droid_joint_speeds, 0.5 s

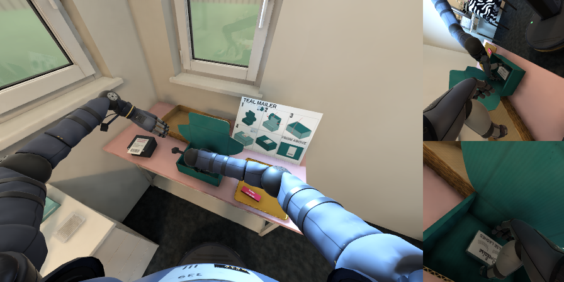R joints 53 -2 -84 67 16 -84 95, 558 65 805, 0 0 -100, 94 -35 0, 75, tips 15 1 124, 21 92 125, 4 92 125, -13 92 121, -28 93 108. L joints 64 49 -60 68 110 -78 -119, 617 287 982, 47 -17 -87, 48 87 9, 76, tips 15 -2 124, 21 -92 126, 4 -92 125, -12 -93 122, -27 -94 107. Torso joints 752. Base. Head 2 48. Camera 129 3 1462, 67 2 -74, 3 -100 0

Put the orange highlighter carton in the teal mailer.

[0.12, 0.37, 0.10, 0.77, 0.14, -0.40, -0.04, 0.21, 0.000, 0.000, 0.000, 0.000, 0.000, 0.000, 0.000, 0.000, 0.000, 0.000, 0.000, 0.000, 0.000, 0.000, 0.000, 0.00, 0.00, 0.00, 0.00, 0.00, 0.00, 0.01, 0.21, 0.000, 0.000, 0.000, 0.000, 0.000, 0.000, 0.000, 0.000, 0.000, 0.000, 0.000, 0.000, 0.000, 0.000, 0.000, -0.002, 0.000, 0.000, 0.000, 0.00, 0.00]
